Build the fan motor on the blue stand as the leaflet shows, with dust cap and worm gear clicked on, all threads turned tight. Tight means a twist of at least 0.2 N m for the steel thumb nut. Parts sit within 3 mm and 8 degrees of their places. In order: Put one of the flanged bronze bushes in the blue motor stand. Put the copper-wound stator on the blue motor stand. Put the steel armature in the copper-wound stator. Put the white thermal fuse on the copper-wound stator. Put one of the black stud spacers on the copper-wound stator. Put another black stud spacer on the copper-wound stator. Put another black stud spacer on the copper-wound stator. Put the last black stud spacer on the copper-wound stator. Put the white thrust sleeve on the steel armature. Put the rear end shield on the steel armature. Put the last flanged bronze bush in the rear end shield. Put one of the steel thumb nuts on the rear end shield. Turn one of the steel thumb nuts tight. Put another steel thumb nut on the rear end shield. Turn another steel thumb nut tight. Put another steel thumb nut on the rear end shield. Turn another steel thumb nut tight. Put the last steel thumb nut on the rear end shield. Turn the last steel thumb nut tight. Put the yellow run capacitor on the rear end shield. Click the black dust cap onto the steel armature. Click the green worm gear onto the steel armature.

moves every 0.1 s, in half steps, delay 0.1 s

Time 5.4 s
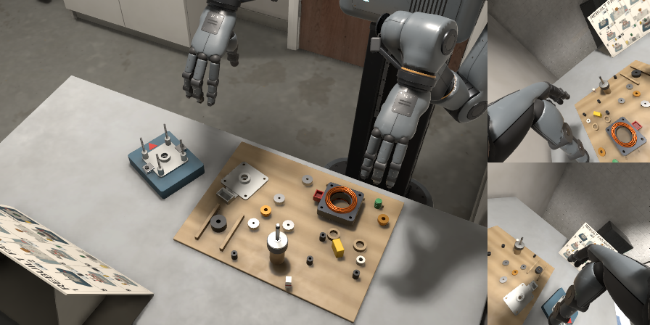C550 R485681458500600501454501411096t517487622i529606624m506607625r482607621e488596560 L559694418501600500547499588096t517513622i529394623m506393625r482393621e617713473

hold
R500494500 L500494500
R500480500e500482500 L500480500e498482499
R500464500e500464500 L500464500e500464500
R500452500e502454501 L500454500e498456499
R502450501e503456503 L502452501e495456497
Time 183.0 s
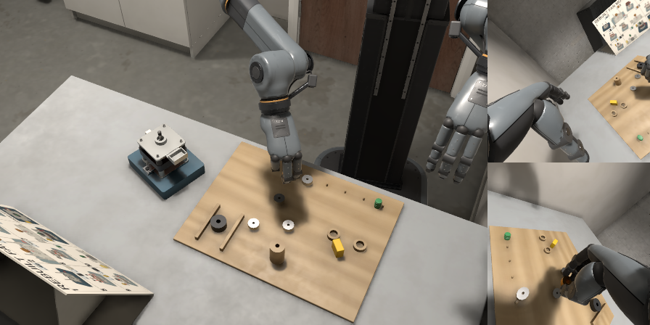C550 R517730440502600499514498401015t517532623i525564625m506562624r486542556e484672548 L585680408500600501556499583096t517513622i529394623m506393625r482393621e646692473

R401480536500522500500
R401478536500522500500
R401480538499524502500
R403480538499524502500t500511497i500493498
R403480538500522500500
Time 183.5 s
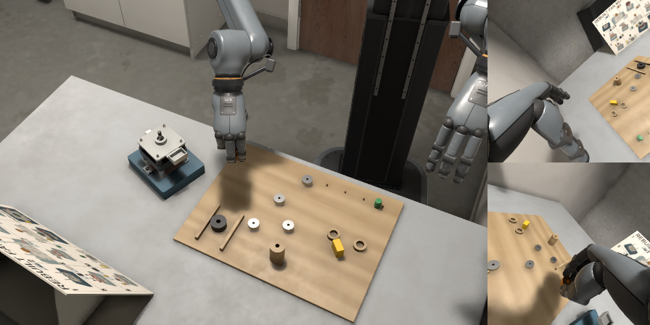C550 R490724450501600498493498400015t517532623i525564625m506562624r486542556e481659562 L585680408500600501556499583096t517513622i529394623m506393625r482393621e646692473

R401480538500522500500
R401480538500524500500
R403480536500524500500
R405482537499522502500
R412486534499516502500
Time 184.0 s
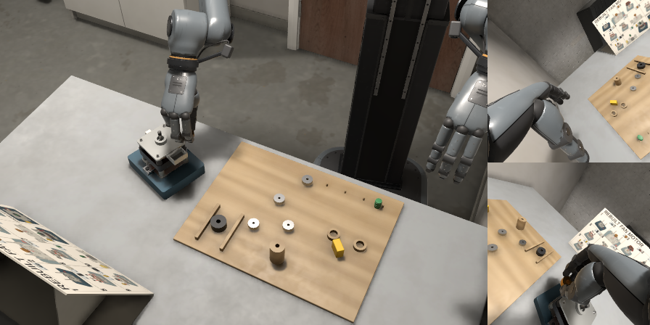C550 R466719459502600497474498404015t516532623i525564625m506562624r486542556e481649571 L585680408500600501556499583096t517513622i529394623m506393625r482393621e646692473

R426492528500510500500
R447500519500506500500
R470506511
R486506505
hold
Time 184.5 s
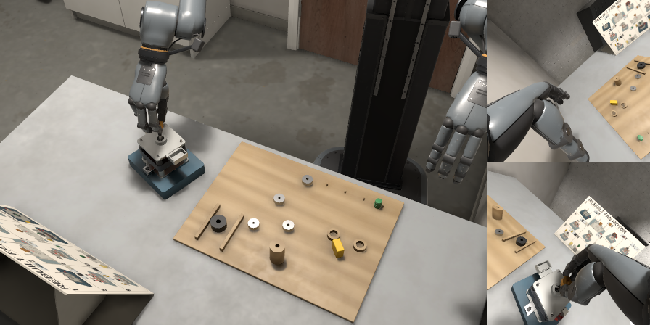C550 R448718466501600497465497406015t516532623i525564625m506562624r486542556e481645572 L585680408500600501556499583096t517513622i529394623m506393625r482393621e646692473

hold
hold
hold
R504500499t502512497m500495499
R504504499499500502500
R502508499
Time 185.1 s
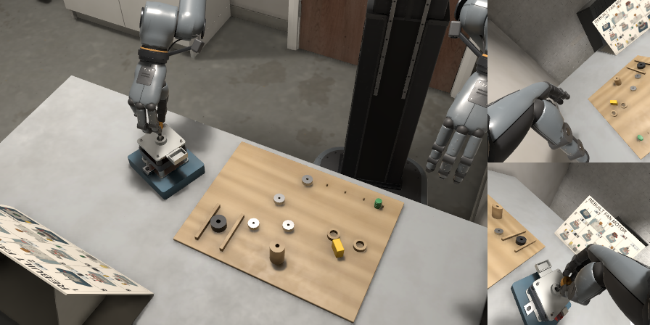C550 R448719465501600497465497406015t517532623i525564625m506563625r486542556e481645572 L585680408501600501556499583096t517513622i529394623m506393625r482393621e646692473

R500510500
R500512500t501507498i500495498m500496498
R500512500
R500512500
R500510500t500509498m500497499
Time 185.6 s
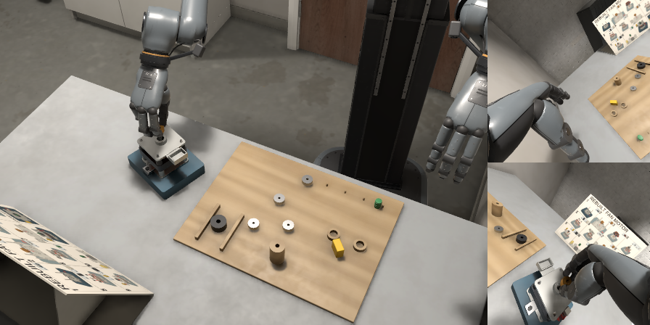C550 R448722465500600496465497406015t517531624i525564624m506562625r486542556e481647572 L585680408501600501556499583096t517513622i529394623m506393625r482393621e646692473

R500510500e497500495
R500510500
R500512500
R500512500
R500510500
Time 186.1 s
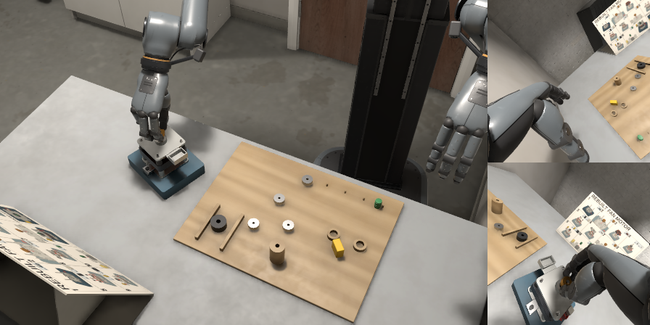C550 R448725465500600496465497406015t516531624i525564624m506563625r486542556e481648571 L585680408500600501556499583096t517513622i529394623m506393625r482393621e646692473

R500510500
R500512500
R500500500
Rt502510497m500496499
R500500500
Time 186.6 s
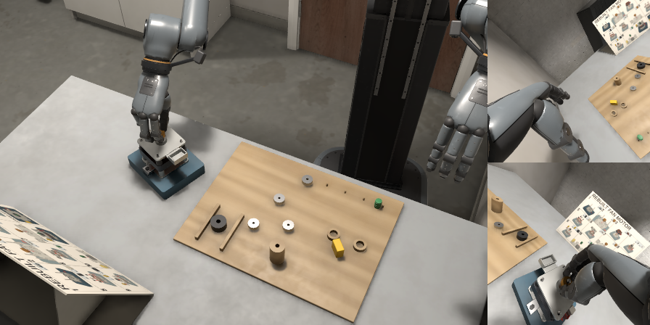C550 R448726465500600496465497406015t516531624i525564624m506563625r486542556e481650571 L585680409500600501556499583096t517513622i529394623m506393625r482393621e646692473

hold
hold
hold
Rt501508498
R498500499
R499502498
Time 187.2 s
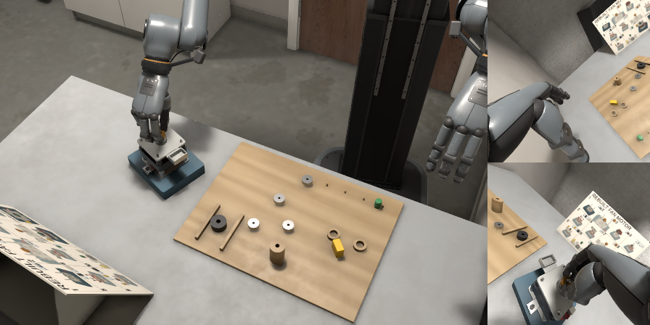C550 R448726465500600496465497406015t517531623i525564624m506562625r486542556e481649571 L585680408500600501556499583096t517513622i529394623m506393625r482393621e646692473

hold
R502502499
R504502501t501510497m500496498
R503502503
Rt501512497i500494499m500495498
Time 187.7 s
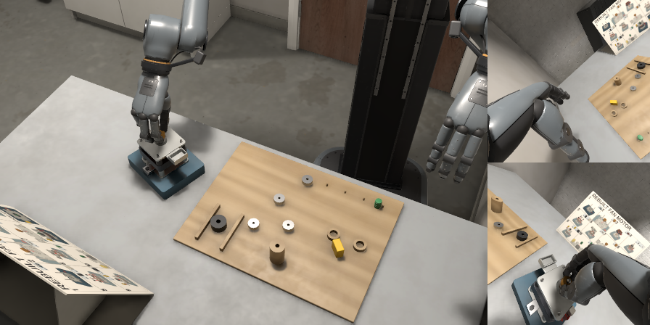C550 R448726465500600496465497406015t517531623i525564624m506562625r486542556e481650571 L585680408500600501556499583096t517513622i529394623m506393625r482393621e646692473

R501502504
R499502504
R498502501i500493498
R496502499t500511497
hold
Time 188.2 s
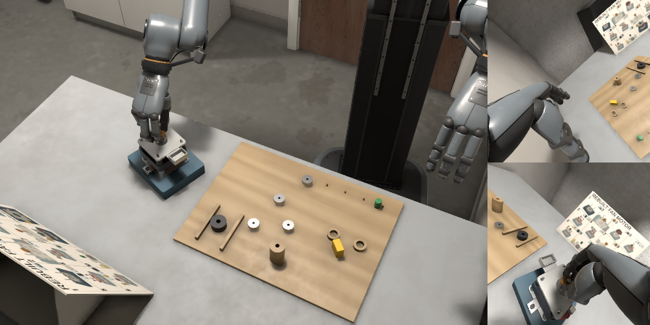C550 R448726465500600496465496406015t517532623i525564624m506563625r486542556e481649571 L585680408500600501556499583096t517513622i529394623m506393625r482393621e646692473

R499502498
R499500496t501509497i500494498m500495498
R501500498t501507498i500496499m500496499
R502500501
Rt501508498
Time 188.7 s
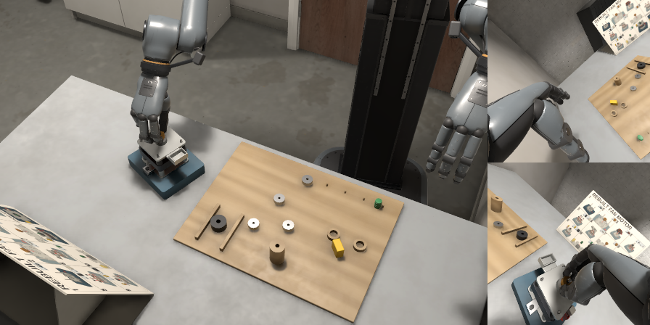C550 R448727465500600496465497406015t517531623i525564624m506562625r486542556e481650571 L585680408501600501556499583096t517513622i529394623m506393625r482393621e646692473

hold
hold
R502502501
R502506501
R500510500
R500508500
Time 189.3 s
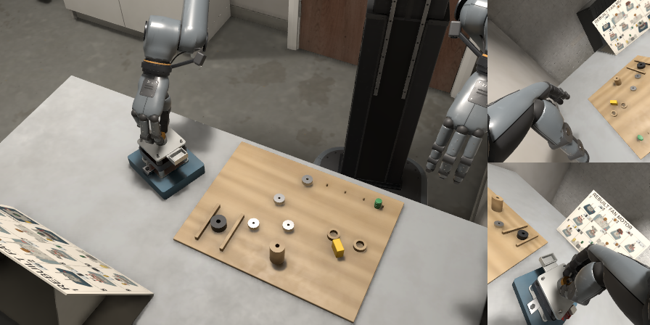C550 R448727465500600496465497406015t517531624i525564624m506562625r486542556e481650571 L585680408500600501556499583096t517513622i529394623m506393625r482393621e646692473

R500500500t500510498i500495499m500497499
R499498502t500511497
Rm500496498
R500500500
hold
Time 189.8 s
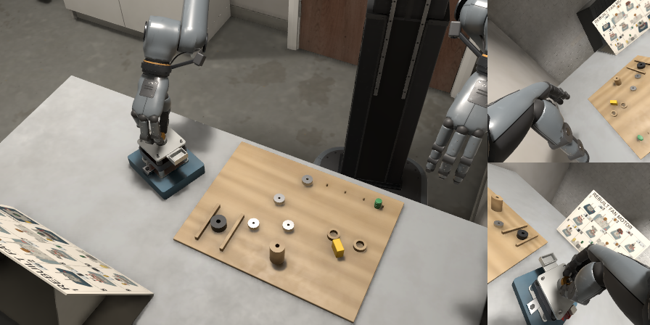C550 R448727465500600496465497406015t517532624i525564625m506563625r486542556e481650571 L585680408501600501556499583096t517513622i529394623m506393625r482393621e646692473

hold
Rt500507498i500496499m500496499
Rt500502500i500498500m500499500
Rt500499500i500501500m500501500
Rt500499500i500501500
Rt500499500i500502500m500502500
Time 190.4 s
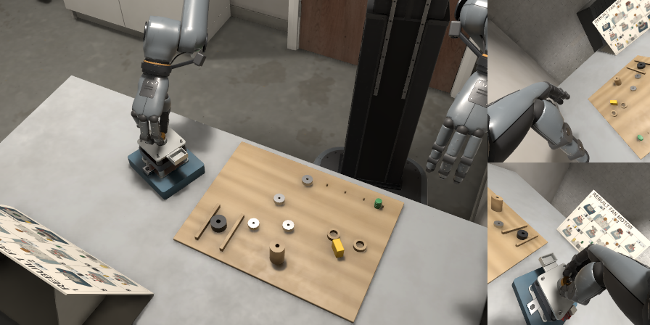C550 R448727465500600496465497406017t516530624i525565625m506563625r486542556e481650571 L585680408500600501556499583096t517513622i529394623m506393625r482393621e646692473

Rt500498500i500503500m500503500
Rt500497500i500504500m500504500
Rt500496500i500502500r500499502
Rr500499505
Ri500499500r500498506
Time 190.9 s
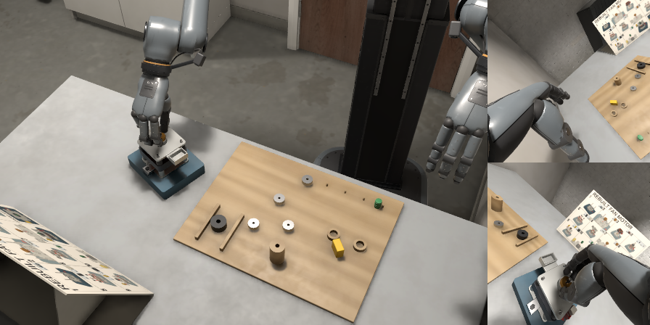C550 R448727465500600496465497406025t516527624i526569625m506568625r487542557e481650571 L585680408500600501556499583096t517513622i529394623m506393625r482393621e646692473

Rr500498506
Rr500499505
R501498502r500500504
R501486502
R502472499t501498500i500502500m500502500
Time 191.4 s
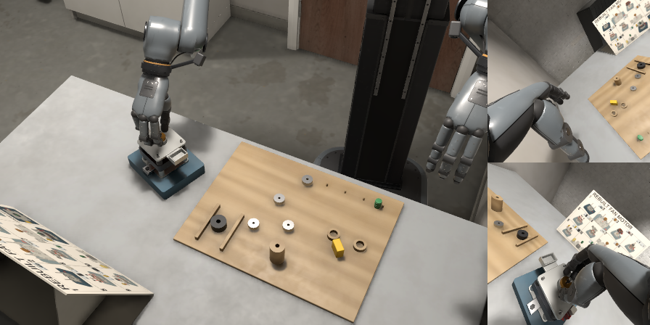C550 R448727465500600496465497406026t516525624i525568625m506568625r487540565e482650571 L585680408500600501556499583096t517513622i529394623m506393625r482393621e646692473

R508460492500498500500i500503500
R519456482500496500500m500502500
R538476467501490498500
R555500450502484499500
R568520438502480501500
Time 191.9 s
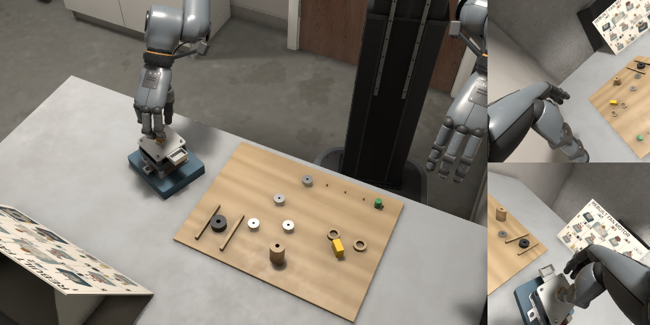C550 R453719462501600496469497405031t517523624i526571625m506570625r487540566e480646570 L585680408500600501556499583096t517513622i529394623m506393625r482393621e646692473

R576530431502476501500
R579536430502476501500
R579536430500476500500
R581536430500476500500
R580536432500476500500
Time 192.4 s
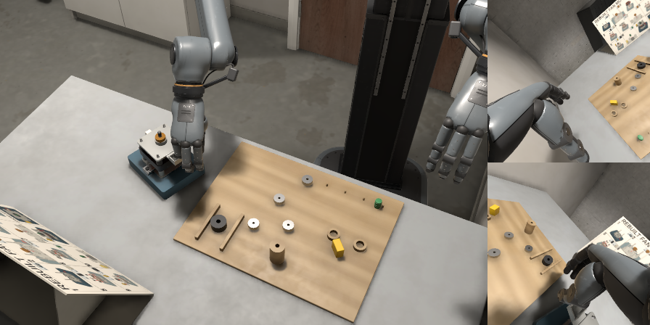C550 R473727444501600499489499401031t517523624i526571625m506571625r487540566e477656556 L585680408501600501556499583096t517513622i529394623m506393625r482393621e646692473

R578538432500476500500
R576538431502476501500
R571536436502478501500
R562534446500482500500
R543528464500490500500
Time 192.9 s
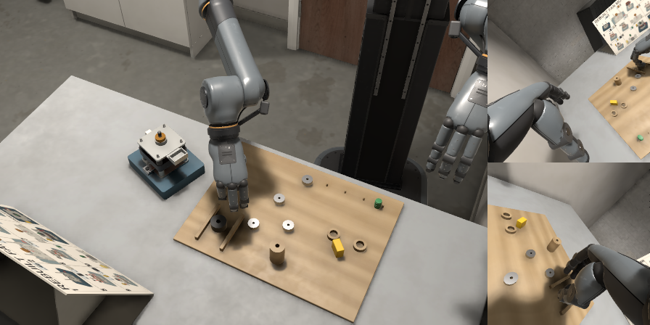C550 R492736427500600500510500400031t517523624i526571625m506571625r487540566e480669536 L585680408501600501556499583096t517513622i529394623m506393625r482393621e646692473

R524520480498496499500
R512512493498498499500
hold
R500500500
hold
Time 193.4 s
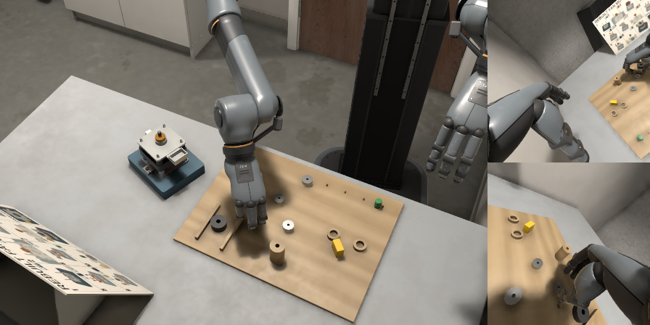C550 R501742420500600500517500401031t517523624i526571625m506571625r487540566e484673530 L585680408501600501556499583096t517513622i529394623m506393625r482393621e646692473

hold
R500508500
R499518498
R499532496
R499542496
R499538498
